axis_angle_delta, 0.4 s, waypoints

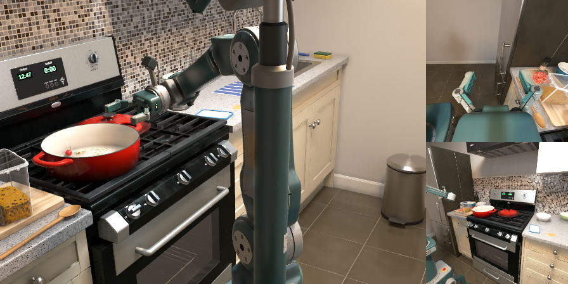R 354 42 322, 12 99 -7, 98 -11 14, 70. Base. Camera -340 756 636, 50 -78 -36, -85 -53 -3

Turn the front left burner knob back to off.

position: 0.1 -0.6 0.0; rotation: 0.97 0.22 -0.01 0.2
base: 0.1 -0.4 0.0
